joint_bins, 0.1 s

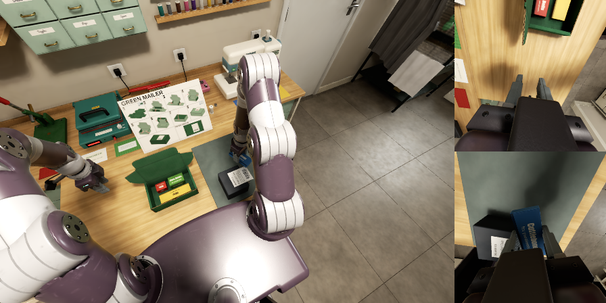R joints 15 48 3 121 -4 8 -35, 383 -279 122, -1 -1 -100, 40 -92 0, 48. L joints 15 30 21 96 0 33 -105, 446 291 212, -1 0 -100, -100 -1 1, 32. Torso joints 790. Base. Camera 5 -30 871, 48 -23 -84, -43 -90 0

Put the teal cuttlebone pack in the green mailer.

111 126 130 131 119 124 135 114 128 128 128 128 128 128 128 87 128 128 128 128
